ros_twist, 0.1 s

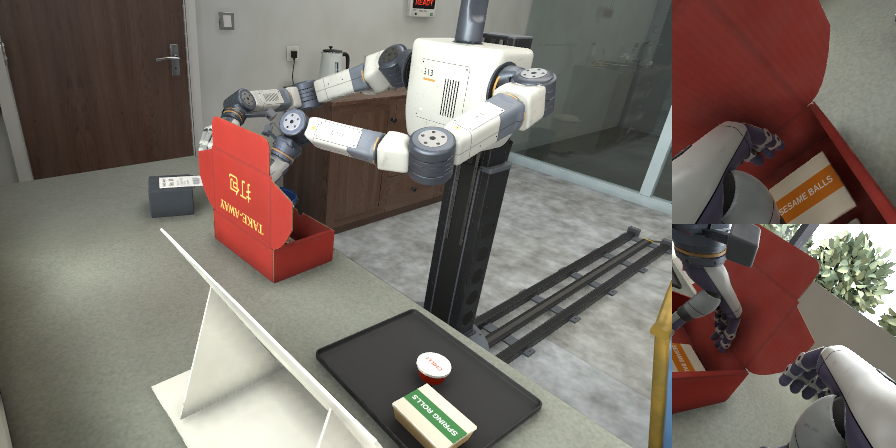R 636 -271 943, 36 34 -87, 64 58 50, 65, tips 15 7 124, 21 86 125, 4 86 125, -13 87 122, -27 89 109. L 639 -86 881, 0 0 -100, -100 -5 0, 96, tips 15 12 123, 21 -104 125, 4 -103 125, -13 -101 122, -28 -104 102. Base. Camera 1162 823 1366, -58 -69 -44, -78 62 6

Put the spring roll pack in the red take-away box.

right_twist: {linear: {x: 0.000, y: 0.000, z: 0.000}, angular: {x: 0.00, y: 0.00, z: 0.00}}
right_gripper: {position: 0.065}
right_thumb: {thumb_x: 0.000, thumb_y: 0.000, thumb_z: 0.000}
right_index: {index_x: 0.000, index_y: 0.000, index_z: 0.000}
right_middle: {middle_x: 0.000, middle_y: 0.000, middle_z: 0.000}
right_ring: {ring_x: 0.000, ring_y: 0.000, ring_z: 0.000}
right_little: {little_x: 0.000, little_y: 0.000, little_z: 0.000}
left_twist: {linear: {x: -0.116, y: 0.197, z: 0.056}, angular: {x: 0.00, y: 0.00, z: 0.00}}
left_gripper: {position: 0.096}
left_thumb: {thumb_x: 0.000, thumb_y: 0.000, thumb_z: 0.000}
left_index: {index_x: 0.001, index_y: -0.012, index_z: -0.007}
left_middle: {middle_x: 0.000, middle_y: 0.000, middle_z: 0.000}
left_ring: {ring_x: 0.000, ring_y: 0.000, ring_z: 0.000}
left_little: {little_x: 0.000, little_y: 0.000, little_z: 0.000}
cmd_vel: {linear: {x: 0.000, y: 0.000}, angular: {z: 0.00}}
